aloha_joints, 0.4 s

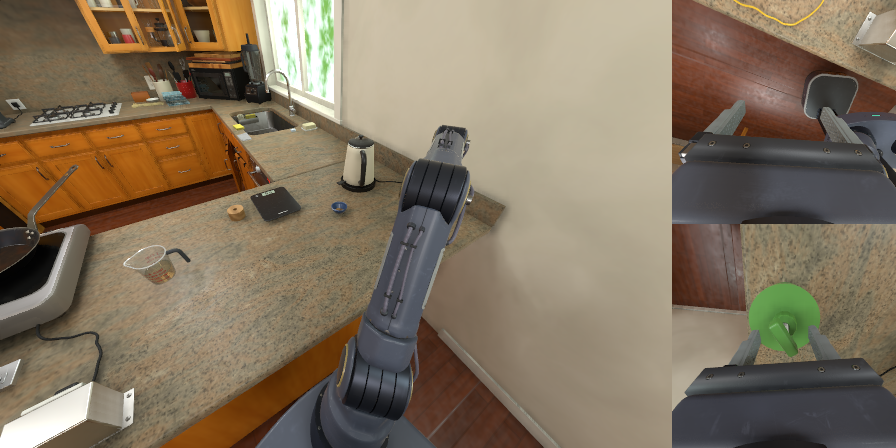R joints 59 18 -18 57 0 86 -160, 197 -698 1078, -1 0 -100, 100 -9 -1, 69. L joints 23 0 -8 81 -17 89 -33, 322 484 1143, 0 0 -100, 0 -100 0, 110. Torso joints 502. Base. Head -48 41. Camera 27 -63 1524, 50 -56 -66, -74 -67 0
[0.399, -0.006, -0.146, 1.406, -0.299, 1.557, -0.568, 1.00, 1.024, 0.320, -0.314, 0.995, 0.002, 1.502, -2.788, 0.63, 0.502, 0.000, 0.000, 0.000, -0.840, 0.720]

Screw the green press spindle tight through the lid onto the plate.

[0.399, -0.006, -0.146, 1.406, -0.299, 1.557, -0.568, 1.00, 1.023, 0.320, -0.314, 0.994, 0.001, 1.504, -2.787, 0.26, 0.502, 0.000, 0.000, 0.000, -0.838, 0.720]
